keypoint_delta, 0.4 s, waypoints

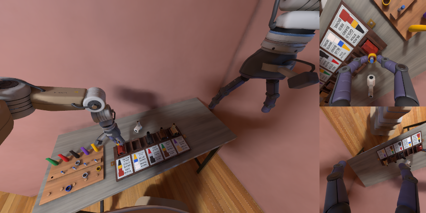R 226 206 224, 0 100 0, -99 0 10, 126, tips 0 -74 146, 0 74 147. L -236 555 304, 0 100 0, -92 0 39, 17, tips 0 16 145, 0 -18 146. Base. Head 6 43. Camera 654, 0 68 73, 100 0 0

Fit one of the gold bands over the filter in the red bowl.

R500500500i500500500 L500500500495500502505500497t500504500i500497500 B500500500
